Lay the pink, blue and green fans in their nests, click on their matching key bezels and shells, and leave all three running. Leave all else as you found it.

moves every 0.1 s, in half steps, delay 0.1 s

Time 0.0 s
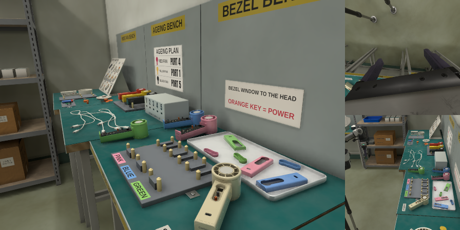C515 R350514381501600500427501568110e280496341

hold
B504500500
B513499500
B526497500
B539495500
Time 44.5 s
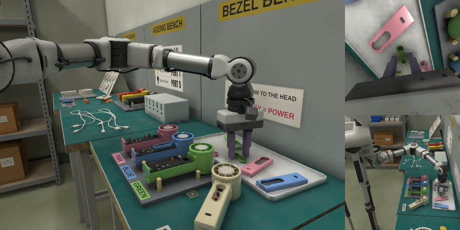C515 R541571397500600500403500476032e457497427

R500500500
R498500500500500500477
hold
R500500500
hold
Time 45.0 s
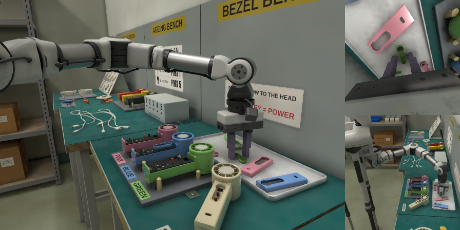C515 R541572397500600500403500476032e457497427

hold
hold
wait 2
R496492498500496500500
R492480494500490500500
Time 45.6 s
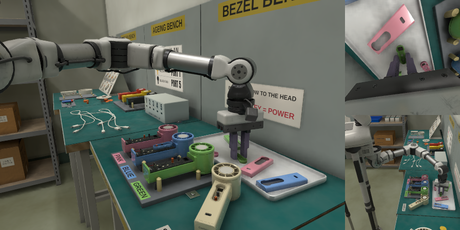C515 R541572397500600500403500476019e457497427

R478454486500474500500
R464434476500458502500
R450420469500440502500
R442420461500430502500
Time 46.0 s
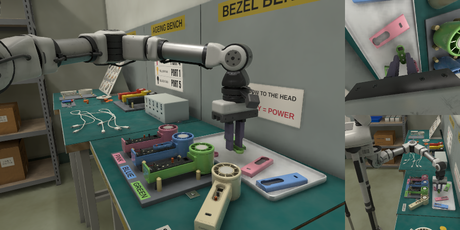C515 R536561393500600500410500456019e454492429

R436434459500424500500e462460510
R436452459500422500500e460464510
R436476459498422500500
R438492459498422502500
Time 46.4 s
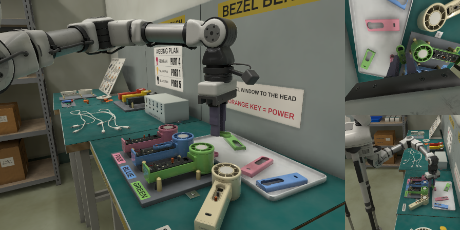C515 R524549385501600501445501417019e447483431

R436500459498420502500
R438502459500420500500
R436502459500422500500
R438504459500424500500
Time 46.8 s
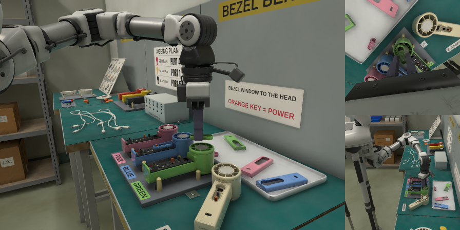C515 R511549377501600500497500400019e440477432

R446512465500432500500
R456522470500444500500e490496502
R472522482498464500500e496502500
R486518490498480500500e500504500
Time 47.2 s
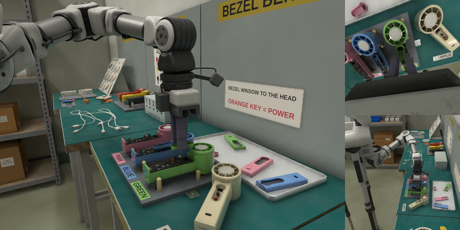C515 R500551370501600500539500408019e437473432

R494508496e502500498
Re502504500
R500500500500500500500
hold
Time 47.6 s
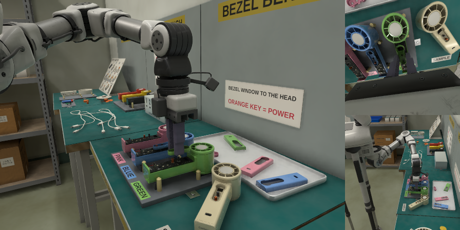C515 R499553369501600499544499410019e437474432

hold
R502508500
R502514500
R502516500
R500512502
